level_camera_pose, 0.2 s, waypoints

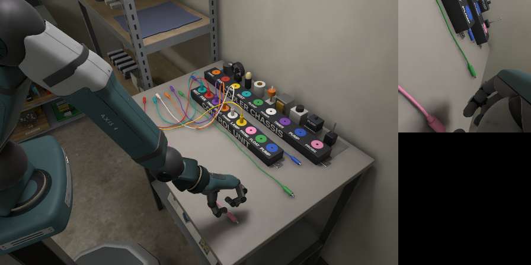R 36 643 374, 24 90 -37, 88 -4 48, 11, tips 18 29 106, 18 66 108, 6 43 75. Base. Camera 1537, -5 69 72, 100 8 0
R509661344524590463588496548011t500500500i500500500m500500500 B500500500

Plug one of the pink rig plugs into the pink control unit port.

R509664343524590463588496548011t500499500i500501500
